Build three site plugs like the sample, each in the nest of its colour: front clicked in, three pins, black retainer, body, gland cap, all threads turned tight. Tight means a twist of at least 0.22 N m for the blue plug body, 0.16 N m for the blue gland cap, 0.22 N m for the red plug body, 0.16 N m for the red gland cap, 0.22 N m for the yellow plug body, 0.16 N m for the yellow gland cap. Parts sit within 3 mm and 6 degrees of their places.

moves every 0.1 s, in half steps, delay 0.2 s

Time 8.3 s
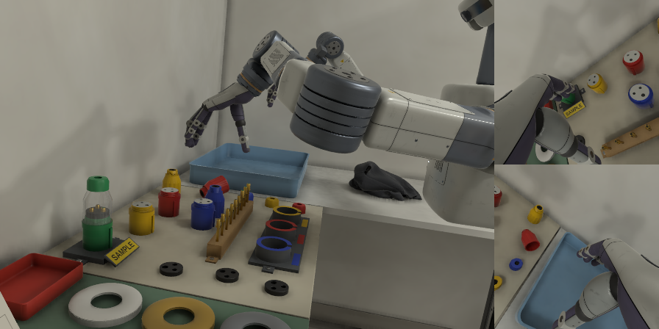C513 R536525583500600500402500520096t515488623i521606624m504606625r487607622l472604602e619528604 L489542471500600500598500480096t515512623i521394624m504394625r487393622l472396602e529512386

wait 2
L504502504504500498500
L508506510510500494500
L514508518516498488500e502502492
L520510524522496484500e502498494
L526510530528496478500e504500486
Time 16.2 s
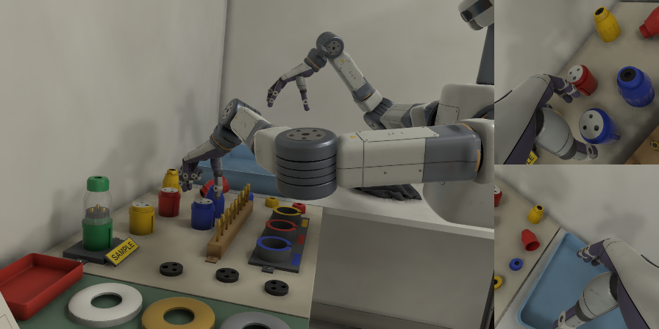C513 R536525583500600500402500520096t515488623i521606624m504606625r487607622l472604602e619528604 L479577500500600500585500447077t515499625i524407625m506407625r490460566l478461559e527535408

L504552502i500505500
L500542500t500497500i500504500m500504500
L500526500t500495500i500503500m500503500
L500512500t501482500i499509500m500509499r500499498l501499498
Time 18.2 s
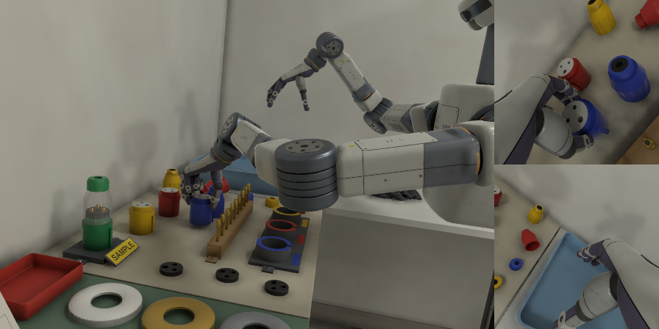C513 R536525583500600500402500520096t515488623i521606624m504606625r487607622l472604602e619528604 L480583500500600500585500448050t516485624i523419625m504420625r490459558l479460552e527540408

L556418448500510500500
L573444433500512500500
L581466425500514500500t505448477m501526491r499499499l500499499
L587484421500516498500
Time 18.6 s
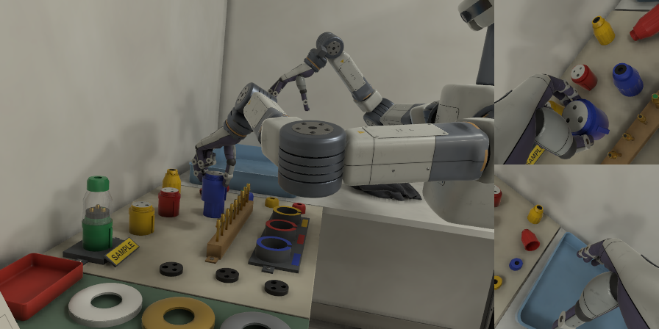C513 R536525583500600500402500520096t515488623i521606624m504606625r487607622l472604602e619529604 L487568494499600500583501444050t516485624i523419625m504420625r490458557l478459551e527532400

L589496421498516498500e529498406
L587506421498516498500e535500408
L587514423500516498500e543506406
L581530427500514498500e547514414
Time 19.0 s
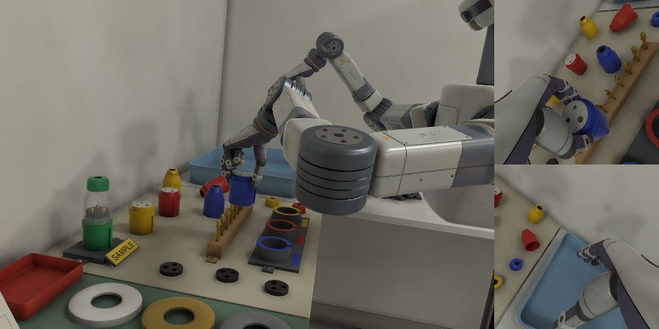C513 R536525583499600500402500520096t515488623i521606624m504606625r487607622l472604602e619529604 L506563477499600500576501435050t516484624i523419625m505420625r490458556l478458551e531531381

L571548435500512498500e549520424
L552560452498510498500e540524444
L526554478
L508540494
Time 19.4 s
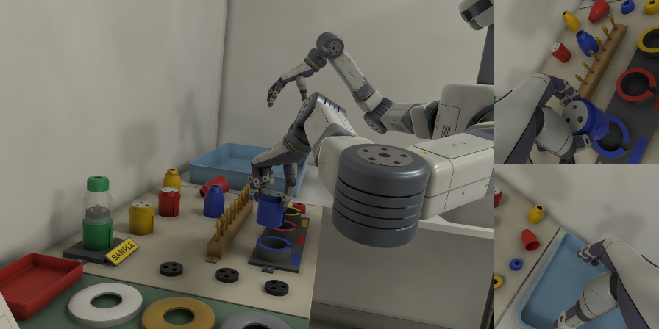C513 R536525583499600500402500520096t515488623i521606624m504606625r487607622l472604602e619528604 L522570462499600500569501428050t516484624i523419625m505420625r490458556l478458550e540533363

L502520500
hold
hold
Lt504448477r500499500
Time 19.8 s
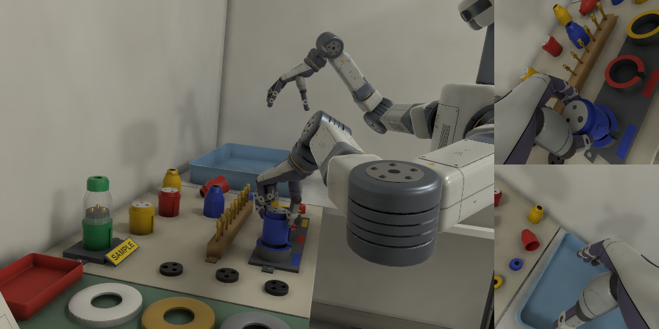C513 R536525583500600500402500520096t515488623i521606624m504606625r487607622l472604602e619528604 L524577461500600500568500427050t516484624i523419625m505420625r490458556l478458550e544537360

hold
L498504500
L498508500502502498500
L498512498
L500514498
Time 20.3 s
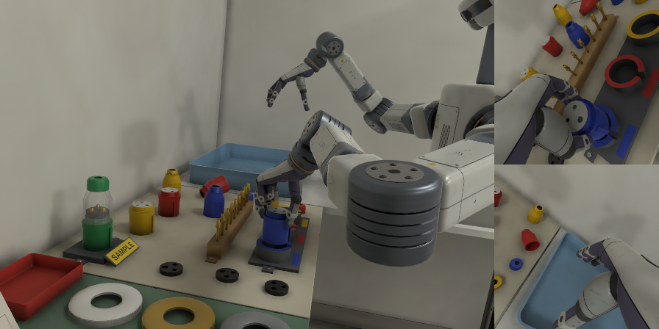C513 R536525583500600500402500520096t515488623i521606624m504606625r487607622l472604602e619528604 L524577461500600500568500427050t515484624i523419625m505420625r490457556l478458550e544537360

L500518500
L500520500
L500514500
hold
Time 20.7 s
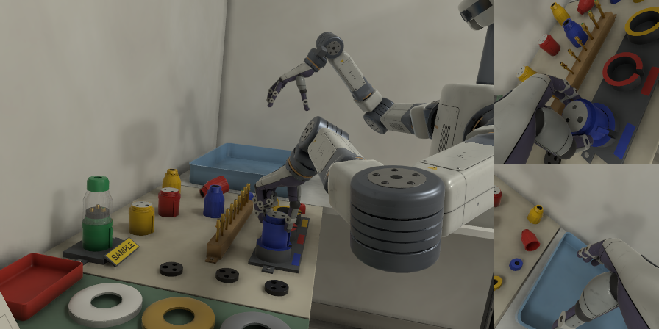C513 R536525583500600500402500520096t515488623i521606624m504606625r487607622l472604602e619528604 L524580461501600501568500426050t515484624i523419625m505420625r490457556l478458550e545539359

hold
hold
L500516500
L500530500
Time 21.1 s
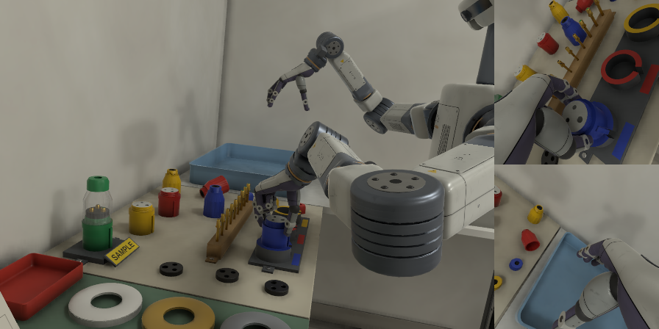C513 R536525583500600500402500520096t515488623i521606624m504606625r487607622l472604602e619528604 L524581461501600501568500426050t515484624i523419625m505420625r490457556l478458550e545539359

L500534500
L500528500
L500530498
L500538498
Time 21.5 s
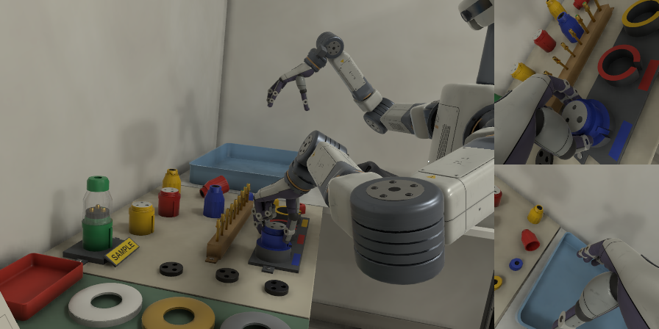C513 R536525583499600500402500520096t515488623i521606624m504606625r487607622l472604602e619528604 L524586461500600501567501426050t515485624i523419625m505420625r490457556l478458550e546542359

L498538498
hold
hold
L500526498
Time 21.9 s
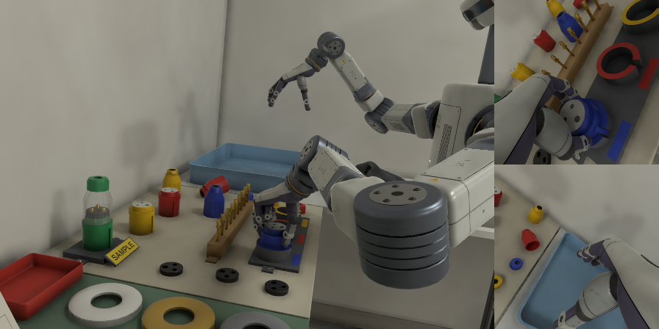C513 R537525583499600500402499520096t515488623i521606624m504606625r487607622l472604602e619528604 L524588461499600502567502426048t513484624i523421625m505422624r490457556l478458550e546543359

hold
L500520498
L500512498
L500504498
L500496498
L500494498
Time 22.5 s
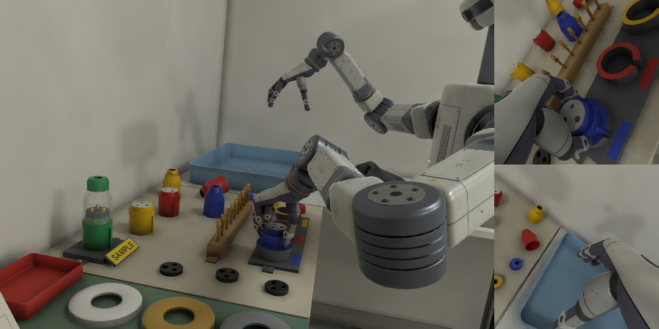C513 R536525583499600500402499520096t515488623i521606624m504606625r487607622l472604602e619528604 L524587461500600501568501426048t513484624i524420625m505422624r490457556l478458550e546543359

L500494500
hold
L500494500
hold
Lt505459487i498522496m500520495
Lt502485498i499508499m500507499
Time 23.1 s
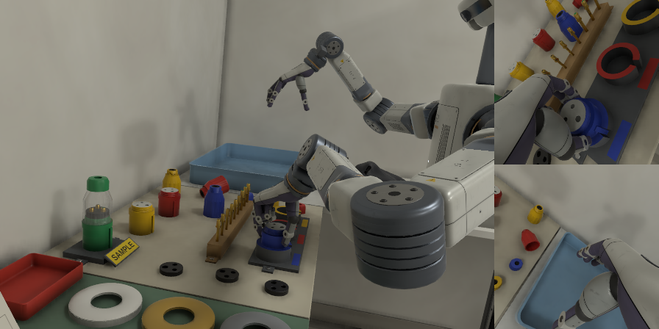C513 R536525583500600500402500520096t515488623i521606624m504606625r487607622l472604602e619528604 L524587461500600501567501426048t513484624i524420625m505421624r490457556l478458550e546543359

Lt500501500i500499500m500499500
Lt500503500i500497500m500497500
Lt500504499i500495500m500495500
Lt501515499i499485500m501485500r500502503l501502504
Lt502514500m501487500r500501503l500501503
Lt502507500i500494500m501494500r500502507l501502506
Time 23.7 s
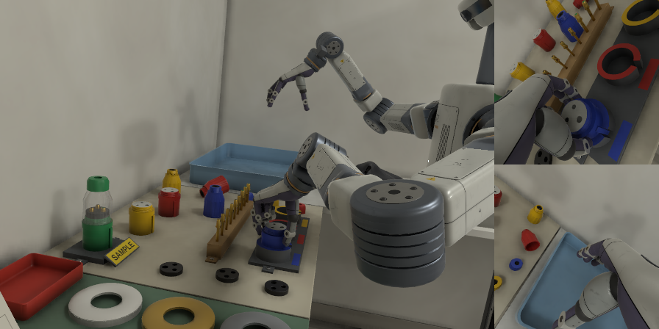C513 R536525583500600500402500520096t515488623i521606624m504606625r487607622l472604602e619528604 L524587461500600501568501426055t513488624i524417625m505418625r490457556l478458550e546542359

Lt501499501i500504500m501502500r500500504l500501503
L500500500r500500504l501502503
Lr500500502l501501503
Lt500499500r500500502
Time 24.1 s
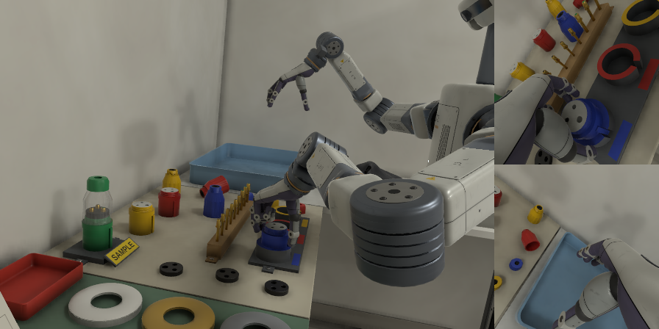C513 R536525583500600500402500520096t515488623i521606624m504606625r487607622l472604602e619528604 L524586461500600501568500426079t515500624i524405625m506407625r490459561l478460555e546542359

Lr500500502
hold
L500496500r500501501l500499501
L500480500r500501501
L498462500t500503500i500497500m500497500e492474500
L486456504
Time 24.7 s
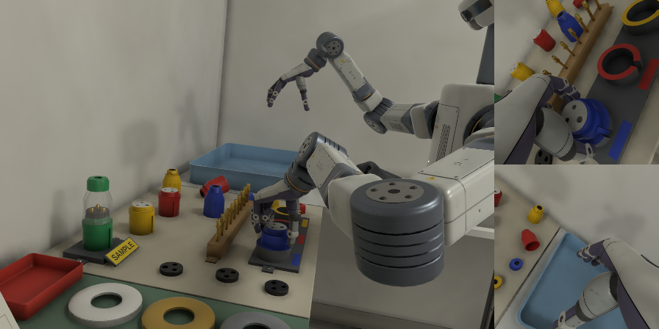C513 R536525583500600500402500520096t515488623i521606624m504606625r487607622l472604602e619528604 L524586461501600501568500426072t515497624i523410625m507409625r490459565l479461559e546542359

L470460510m500498500
L442468517
L418476525
L402482529
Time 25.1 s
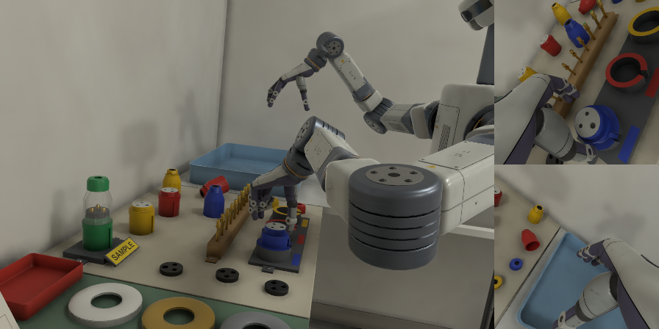C513 R536525583500600500402500520096t515488623i521606624m504606625r487607622l472604602e619528604 L522579461500600501568500426077t515499624i523407625m507407625r490460566l479461560e543538360

L400490531
L398494531
L398496531500498502500e472492552
L396496531
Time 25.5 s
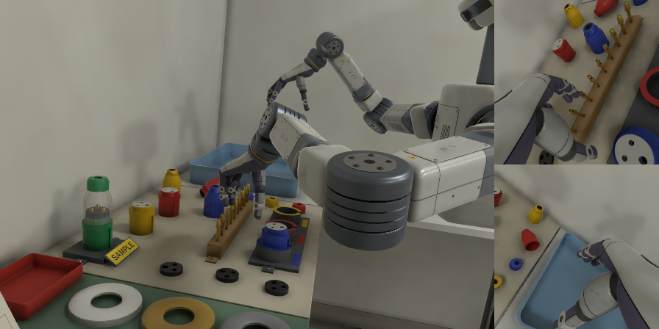C513 R536525583500600500402500520096t515488623i521606624m504606625r487607622l472604602e619528604 L503574467501600501567500426078t515500624i523407625m507407625r490460566l479461560e538536368

L398498531
L400500531
L398500531
L398500531
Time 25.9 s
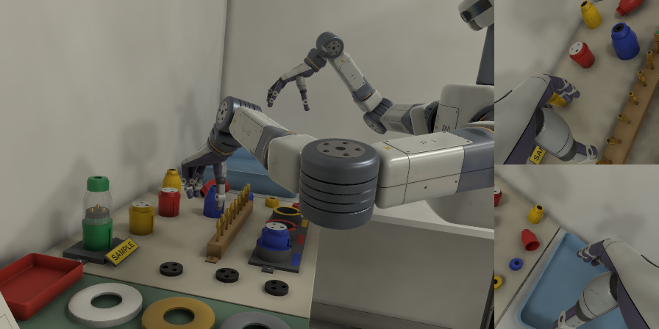C513 R536525583500600500402500520096t515488623i521606624m504606625r487607622l472604602e619529604 L482574473501600500568500427078t515500624i523407625m507407625r490460566l479461560e532535381

L398502529
L402506529500498502500
L412508527
L434512521
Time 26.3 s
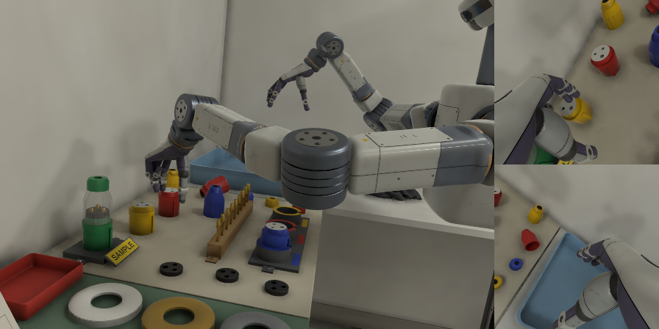C513 R536525583500600500402500520096t515488623i521606624m504606625r487607622l472604602e619529604 L463574479501600500568500427078t515500624i523407625m507407625r490460566l479461560e527534398

L456514514
L478512506
hold
hold
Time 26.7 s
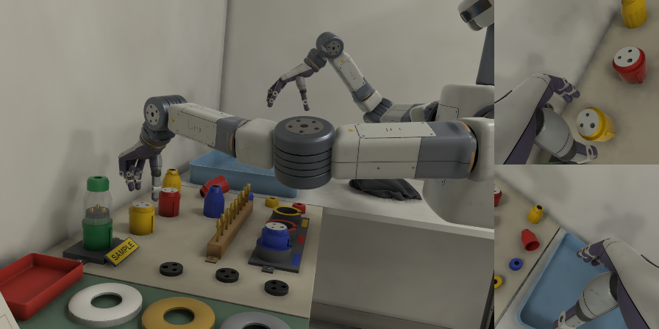C513 R536525583500600500402500520096t515488623i521606624m504606625r487607622l472604602e619529604 L446576484501600501568500427078t515500624i523407625m507407625r490460566l479461560e526532416

hold
hold
L500514500t500495500i500505500m500505500
L500530500
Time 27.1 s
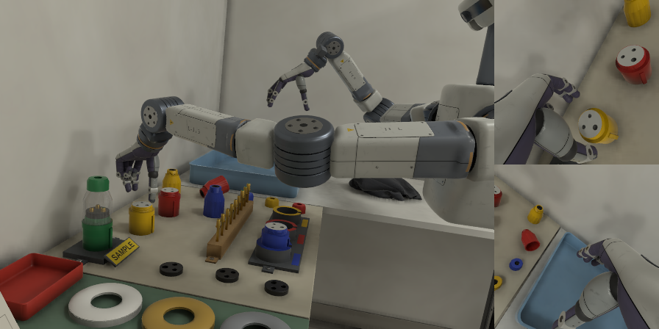C513 R536525583500600500402500520096t515488623i521606624m504606625r487607622l472604602e619529604 L445577484500600501569500427078t515500624i523407625m507407625r490460566l479461560e526532417

L502540500498500502500t500495500i500505500m500505500e502514498
L502540500t501494500m500503500e502512496
L502534500t501479499i500510500m500510499r500500498l500500498
L500526498t500492500i500504500m500504500r500500499l500500499
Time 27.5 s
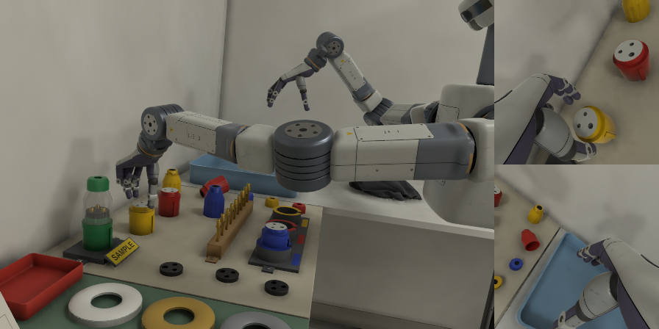C513 R536525583500600500402500520096t515488623i521606624m504606625r487607622l472604602e619528604 L445580484500600500569500427070t515496624i523411625m507411625r490460566l479461560e527535417

L500514500t500504500i500499500m500499500r500500501l500501500
Lt500494500i500504500m500504500r500500501l500500501
L500506500t502471494i499516499m499515498r500500498l501500499
L498502500t504451484i498526496m499525494l501500497
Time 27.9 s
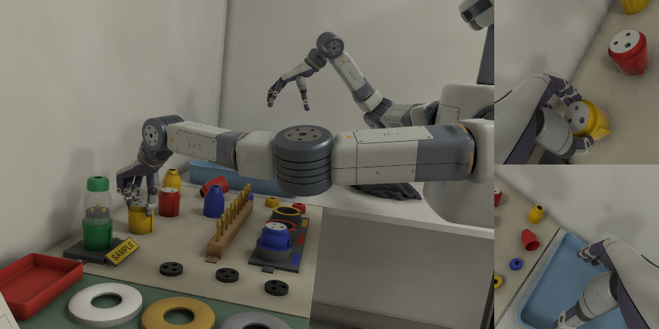C513 R536525583499600500402500520096t515488623i521606624m504606625r487607622l472604602e619528604 L446586484499600500569500427056t515487624i524415625m507416625r490460565l478461559e527536417

L500502500t505448478i498528494m499526492r500500497l501500497
Lt506448477i498530493m500527491r500500497l501500497
Lm500528491r500500497
Li497531493r500500497l500500498
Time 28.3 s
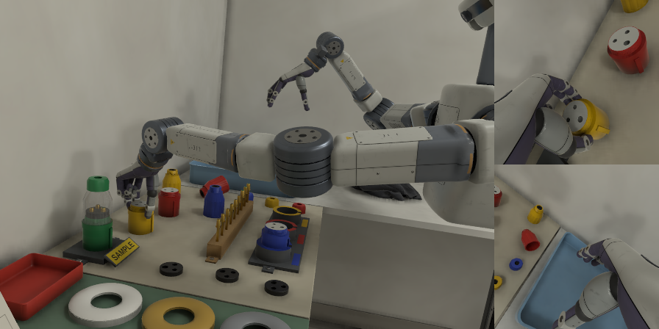C513 R536525583500600500402500520096t515488623i521606624m504606625r487607622l472604602e619529604 L446587484499600500569500427050t515483624i524418626m506418625r490460563l479461557e527537417

Lr500500497l500500498
hold
Lr500499497l500499498
hold
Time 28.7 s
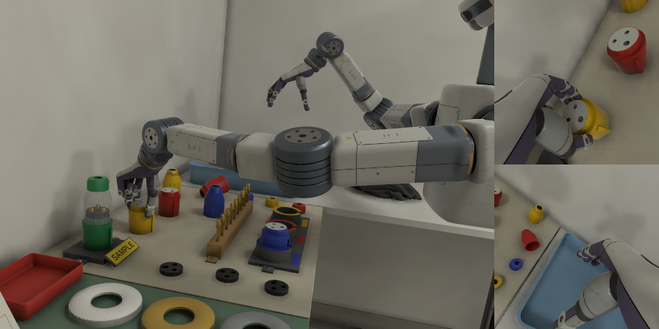C513 R536525583500600500402500520096t515488623i521606624m504606625r487607622l472604602e619528604 L446587484499600500569500427050t515483624i525418626m506418625r490460559l479461554e527537417

hold
L502478500
L508450504r500499499l500499499
L530426512
L556420522
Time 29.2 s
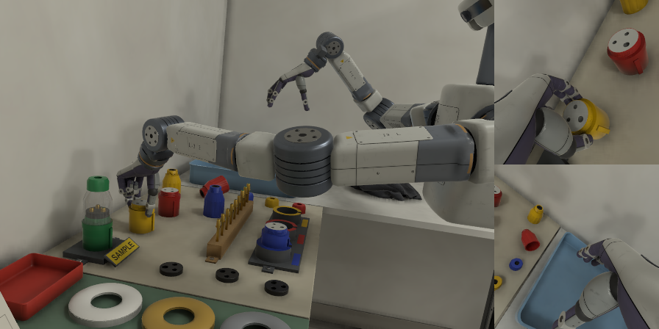C513 R536525583500600500402500520096t515488623i521606624m504606625r487607622l472604602e619529604 L446585484499600500569500427050t515483624i525418626m506418625r490459557l479460552e527536417

L580430529r499499499l500499499
L594444535e498476454
L602462539
L604470541
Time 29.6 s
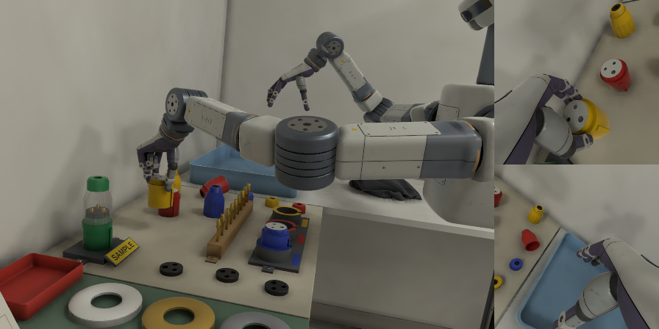C513 R536525583500600500402500520096t515488623i521606624m504606625r487607622l472604602e619528604 L458570489499600500569501427050t515483624i525418626m506418625r490458556l478458551e526531409

L608480543
L608482541
L608486541
L608490541e498490514
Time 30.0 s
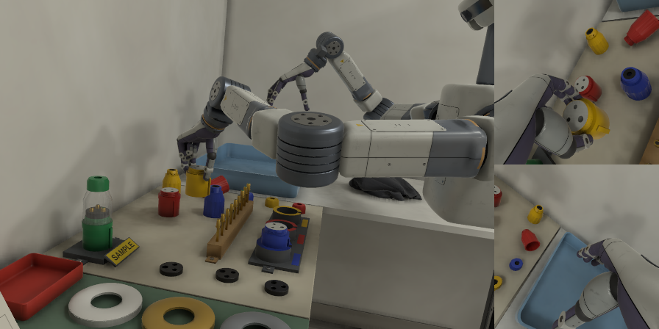C513 R536525583500600500402500520096t515488623i521606624m504606625r487607622l472604602e619528604 L480565497499600500569501427050t515483624i525418626m506419625r490458556l478458551e526529403

L608492543500500500500e498488520
L610494543e498490530
L610498543
L608504541
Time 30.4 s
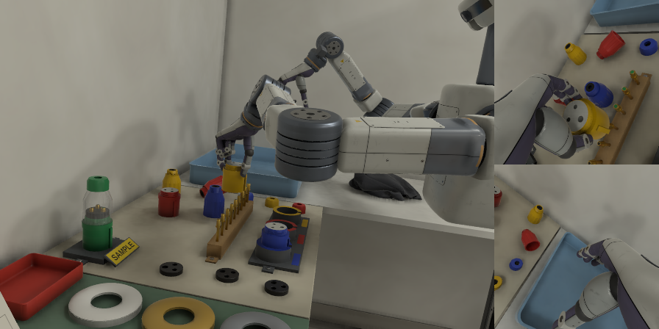C513 R536525583500600500402500520096t515488623i521606624m504606625r487607622l472604602e619529604 L502562506498600500569501427050t515483624i525418626m506419625r490458556l478458551e526527405

L606510541
L604522541
L592540535500498500500
L576556529e508524544
